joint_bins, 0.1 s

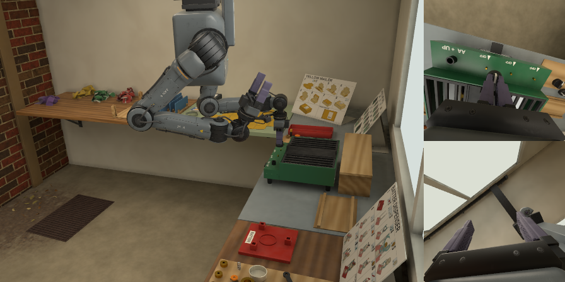R joints -53 -1 -4 136 -12 70 -3, 233 -201 598, 45 2 89, -19 98 7, 94. L joints -16 -6 16 110 -24 -93 -5, 327 295 161, 0 0 -100, 20 98 0, 11. Torso joints 753. Base. Camera 191 -1574 932, -10 92 -38, 99 9 -5

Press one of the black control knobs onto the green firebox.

128 128 128 128 128 128 128 255 126 131 124 125 129 135 131 0 128 128 128 128
